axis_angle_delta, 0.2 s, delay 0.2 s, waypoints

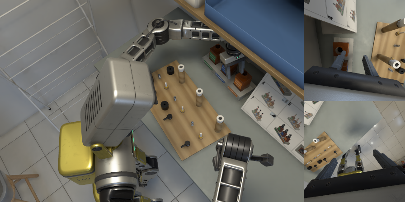R 379 -138 1209, 0 0 -100, 0 -100 0, 110. L 548 312 1009, 7 -24 -97, -96 -26 0, 52. Base. Camera 242 -325 2049, -6 48 -88, 98 -12 -13

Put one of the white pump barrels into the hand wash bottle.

right position: 0.0 0.0 0.0; rotation: -0.79 -0.61 -0.10 0.1
left position: -5.9 -1.3 -0.1; rotation: -0.85 -0.15 -0.51 16.7
base: 0.0 0.0 0.0
